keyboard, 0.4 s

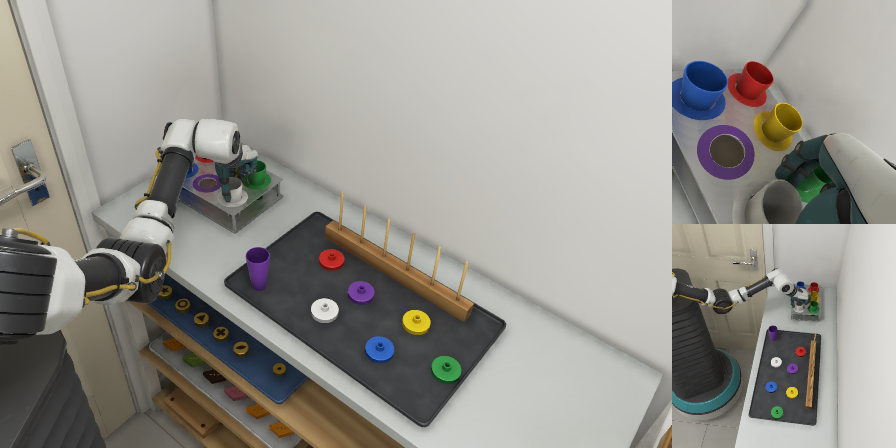R -186 874 1069, 0 100 0, 14 0 99, 55, tips 15 12 124, 24 82 125, 6 82 125, -10 41 60, -22 40 54. Base. Camera 1815, 3 67 74, 100 -5 0

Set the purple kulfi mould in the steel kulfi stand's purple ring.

> d10 r44 s29 e2 ring 0 0 1 little -1 0 1
